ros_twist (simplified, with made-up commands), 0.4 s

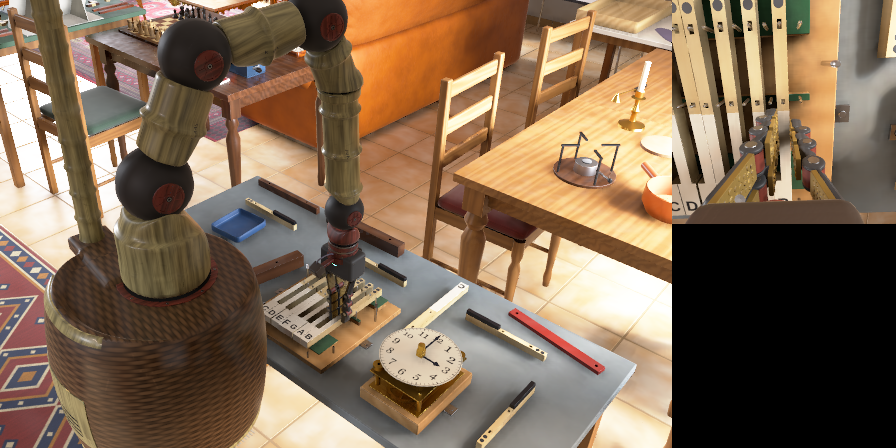R 424 -38 54, 0 0 -100, 14 -99 0, 11. Base. Camera -385 -969 1095, 54 64 -54, 77 -64 2

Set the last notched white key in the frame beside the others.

twist: {linear: {x: 0.000, y: 0.000, z: 0.000}, angular: {x: 0.00, y: 0.00, z: 0.00}}
gripper: {position: 0.026}
cmd_vel: {linear: {x: 0.000, y: 0.000}, angular: {z: 0.000}}
